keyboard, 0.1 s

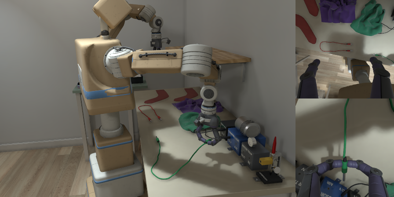R 229 505 889, -1 100 0, -64 -1 77, 6, tips 0 -12 128, 0 11 129. L 46 238 1405, 0 100 0, 34 0 -94, 126, tips 0 75 146, 0 -74 147. Base. Camera 581, -1 31 95, 100 5 0

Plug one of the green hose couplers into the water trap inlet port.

R> d15 f5 s18 e7 x6
